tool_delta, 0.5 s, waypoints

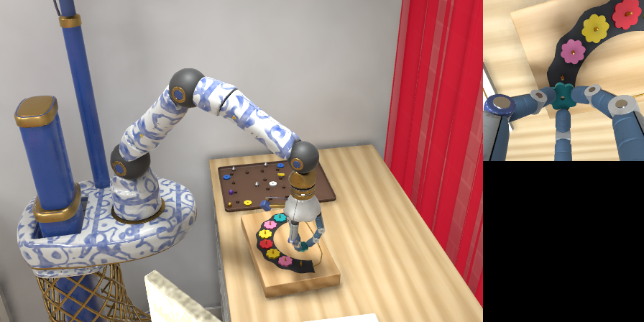R 121 904 1092, 1 100 1, 53 -1 85, 21, tips 0 -18 146, 16 9 147, -17 9 147. Base. Camera 1871, -2 52 86, 100 4 0

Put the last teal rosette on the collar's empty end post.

R500500523500499500485t500507497i489495494m511494494 B500500500
